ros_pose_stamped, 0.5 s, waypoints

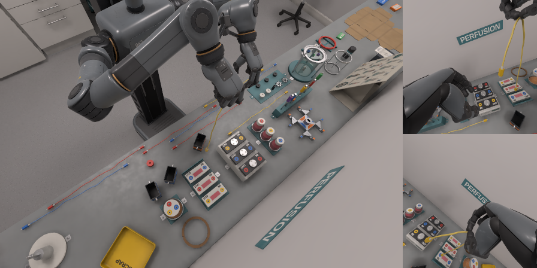R 579 -79 1319, 1 0 -100, 100 -3 1, 0, tips 18 37 108, 24 51 109, 6 44 65, -13 42 58. L 526 96 1206, -1 -30 -95, -100 0 1, 32, tips 17 -22 123, 26 -71 125, 6 -71 124, -13 -40 67. Base. Camera 730 -364 1780, -24 32 -92, 71 71 6
right_pose: {position: {x: 0.5795, y: -0.0793, z: 1.3187}, orientation: {x: 0.718, y: 0.696, z: 0.004, w: 0.002}}
right_gripper: {position: 0.0000}
right_thumb: {thumb_x: 0.0178, thumb_y: 0.0375, thumb_z: 0.1077}
right_index: {index_x: 0.0243, index_y: 0.0510, index_z: 0.1092}
right_middle: {middle_x: 0.0056, middle_y: 0.0441, middle_z: 0.0655}
right_ring: {ring_x: -0.0134, ring_y: 0.0419, ring_z: 0.0581}
left_pose: {position: {x: 0.5257, y: 0.0963, z: 1.2064}, orientation: {x: 0.701, y: -0.697, z: 0.105, w: 0.112}}
left_gripper: {position: 0.0322}
left_thumb: {thumb_x: 0.0168, thumb_y: -0.0224, thumb_z: 0.1234}
left_index: {index_x: 0.0257, index_y: -0.0713, index_z: 0.1246}
left_middle: {middle_x: 0.0056, middle_y: -0.0708, middle_z: 0.1243}
left_ring: {ring_x: -0.0131, ring_y: -0.0400, ring_z: 0.0669}
base: {forward: 0.0000, left: 0.0000, turn_left: 0.000}

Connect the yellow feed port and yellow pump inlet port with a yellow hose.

right_pose: {position: {x: 0.5793, y: -0.0786, z: 1.3187}, orientation: {x: 0.718, y: 0.696, z: 0.004, w: 0.002}}
right_thumb: {thumb_x: 0.0178, thumb_y: 0.0415, thumb_z: 0.1060}
right_index: {index_x: 0.0243, index_y: 0.0475, index_z: 0.1070}
right_middle: {middle_x: 0.0056, middle_y: 0.0441, middle_z: 0.0654}
right_ring: {ring_x: -0.0133, ring_y: 0.0420, ring_z: 0.0580}
left_pose: {position: {x: 0.5527, y: 0.0280, z: 1.2211}, orientation: {x: 0.677, y: -0.730, z: 0.040, w: 0.082}}
left_gripper: {position: 0.0323}
left_thumb: {thumb_x: 0.0167, thumb_y: -0.0223, thumb_z: 0.1240}
left_index: {index_x: 0.0253, index_y: -0.0715, index_z: 0.1246}
left_middle: {middle_x: 0.0056, middle_y: -0.0710, middle_z: 0.1244}
left_ring: {ring_x: -0.0131, ring_y: -0.0400, ring_z: 0.0670}
base: {forward: 0.0000, left: 0.0000, turn_left: 0.001}
